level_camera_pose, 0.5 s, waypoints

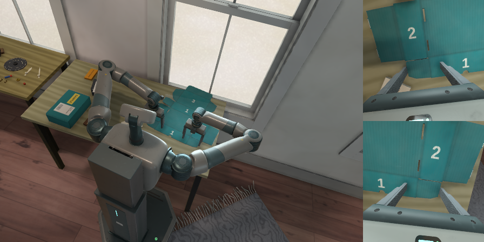R 216 1384 957, -5 100 -5, 90 2 -45, 110. L -43 1384 1087, 5 100 4, 90 -2 -44, 111. Base. Camera 2178, 8 77 63, 99 -11 0
R554846489495600495590502455110 L489846522505600504590498456111 B500500500

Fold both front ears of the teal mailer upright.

R553840491480595477589508456108 L490840520521595522589491456109
